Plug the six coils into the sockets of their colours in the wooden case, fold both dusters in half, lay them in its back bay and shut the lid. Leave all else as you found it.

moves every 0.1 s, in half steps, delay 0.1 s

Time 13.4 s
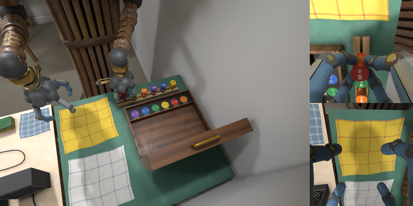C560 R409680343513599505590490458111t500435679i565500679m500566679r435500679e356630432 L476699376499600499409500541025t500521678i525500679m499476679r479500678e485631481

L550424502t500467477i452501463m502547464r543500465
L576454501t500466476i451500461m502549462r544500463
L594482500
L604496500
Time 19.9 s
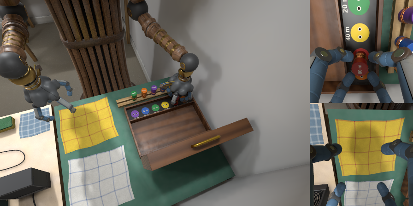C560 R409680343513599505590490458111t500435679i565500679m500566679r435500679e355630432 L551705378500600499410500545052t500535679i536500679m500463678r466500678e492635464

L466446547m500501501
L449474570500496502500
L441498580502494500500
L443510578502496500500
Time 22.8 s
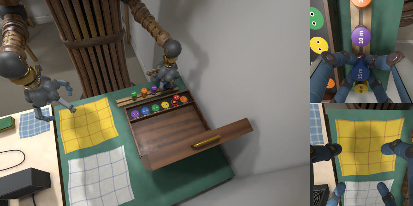C560 R409680343513599505590490458111t500435679i565500679m500566679r435500679e356630432 L535705399500600500409500541025t500522678i525499679m499477678r479500678e479628487

L485412481t500470480i456501467m501542469r540500468
L470422459500500500500t500467477i452501462m501545464r544500463
L455450436r544500464
L445480424t500468477
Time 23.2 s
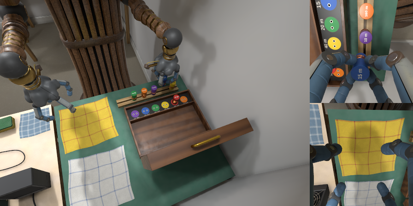C560 R409680344513599505590490458111t500435679i565500679m500566679r435500679e356630432 L530689393501600499409501541025t500522678i525499678m500477677r480500677e480629485

L439496415r543500465
L437498415500502500500
L437500417
L439506419
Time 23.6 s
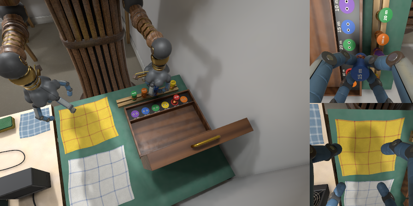C560 R409680343513599505590490458111t500435679i565500679m500566679r435500679e356630432 L516688372501600501409501541025t500522677i525499678m500477677r480500677e487633471

L451532436
L466562457
L483572479
L496566496
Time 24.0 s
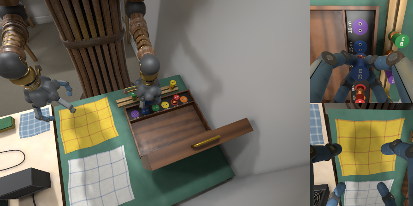C560 R409680343513599505590490458111t500435679i565500679m500566679r435500679e355630432 L508698361501600501409501541025t500522677i525499678m500477677r480500677e489635463

L502542504
L502516506
Lt500469479i453502464m501544466r542500467
Lt500474483i459502471m501538473r535499474
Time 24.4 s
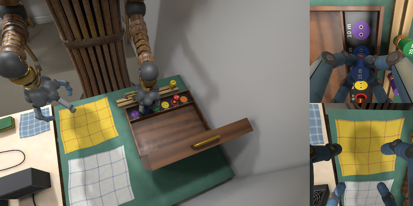C560 R409680344513599505590490458111t500435679i565500679m500566679r435500679e355629432 L508705361501600500409501541025t500522677i525499678m500477677r480500677e489635463

Lt500477486i463502476m501534478r531499479
hold
hold
L502498502
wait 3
L500504502
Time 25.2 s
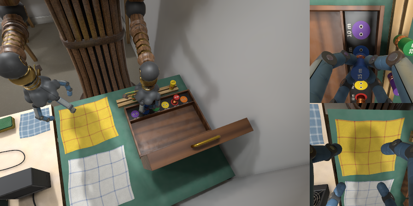C560 R409680343513599505590490458111t500435679i565500679m500566679r435500679e355630432 L508705361501600500409501541025t500522678i525499679m500477678r480500678e489635464

L498508502
L498510502
L498510502
L498510502
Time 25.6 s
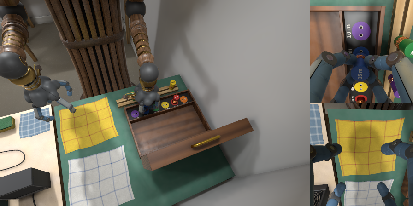C560 R409680343513599505590490458111t500435679i565500679m500566679r435500679e355630432 L508707361501600500409501541025t500522678i525499679m500477678r480500678e489635464

L498510502
L500510502
L500510502i463501475m502534478r530499480
L500512502t500475485i461501473m502536476r532499478
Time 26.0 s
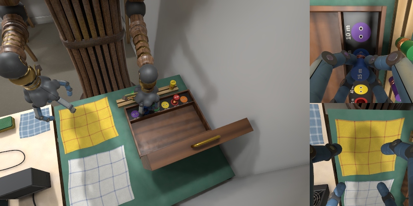C560 R409680344513599505590490458111t500435679i565500679m500566679r435500679e355629432 L507709361501600500409501541025t500522678i525499678m500477678r480500678e489635463

L502514502t500472482i457501468m502540471r536499474
L502516504t500469479i453501463m501544466r540500469
L500520504t500468477i451501461m501546464r542500467
L500522504
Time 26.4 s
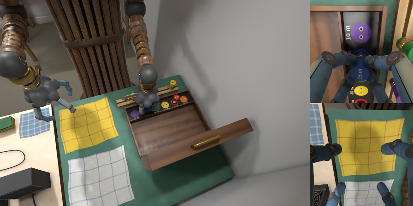C560 R409680344513599505590490458111t500435679i565500679m500566679r435500679e356629432 L508711361501600500409501541025t500522677i525499678m500477677r480500677e489635463

L500522504i452502461
L500522504
L500522504t500468478i453501463m501545464r543500464
L500528504
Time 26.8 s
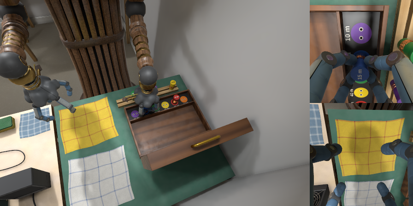C560 R409680344513599505590490458111t500435679i565500679m500566679r435500679e356629432 L508712361501600500409501541024t500521677i525499678m499477677r480500677e489635463

L500532502
L502500500500500500500
L502500502
hold
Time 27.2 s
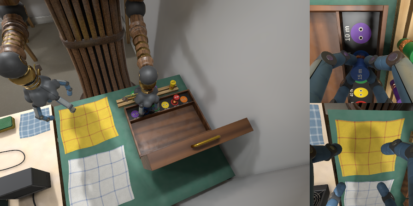C560 R409681344513599505590490458111t500435679i565500679m500566679r435500679e356630432 L508712361501600499409501541024t500522677i525499678m499477677r480500677e489635463

hold
L500502502500500500500
hold
Lt500474483i460501473m501538474r536500474
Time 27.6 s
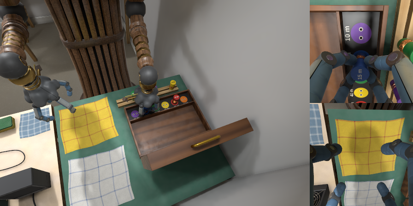C560 R409680343513599505590490458111t500435679i565500679m500566679r435500679e356630432 L508712361500600500409501541024t500521677i525499678m499477677r480500677e489635463

Lt500489495i483500492m500516492r515500492
L500500502t500501500i500500501m500500501r500500501
Lt500501500i501500500m500499500r499500500
Lt500501499i501500499m500499499r499500499
L500500504t500501499i501500499m500499499r499500499
